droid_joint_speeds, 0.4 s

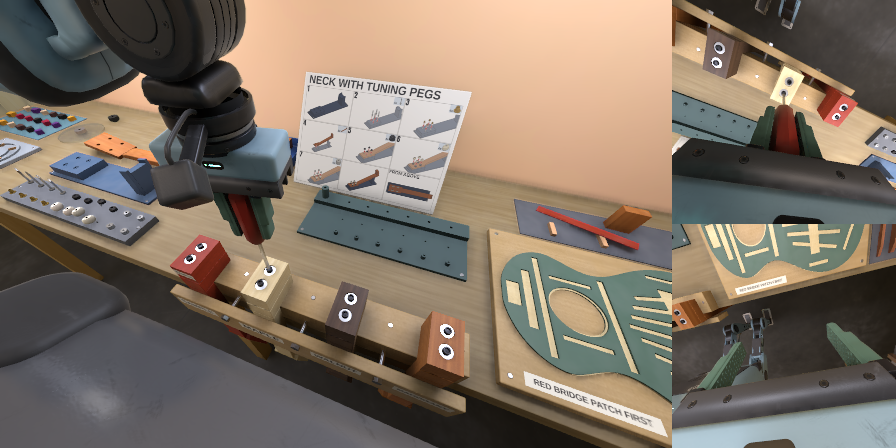R joints 39 114 23 126 131 -102 43, 291 -365 302, 0 0 -100, 0 -100 0, 110. L joints 156 50 -102 131 121 -89 90, 342 194 219, 0 1 -100, -21 98 1, 26. Torso joints 405. Base. Head 20 48. Camera 188 27 448, 63 23 -74, 34 -94 0

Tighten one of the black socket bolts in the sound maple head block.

[0.01, 0.00, 0.00, 0.00, 0.00, -0.01, 0.00, 0.00, 0.10, 0.00, -0.10, 0.00, 0.03, 0.07, 1.91, 1.00, -0.002, 0.000, 0.000, 0.000, 0.00, 0.00]
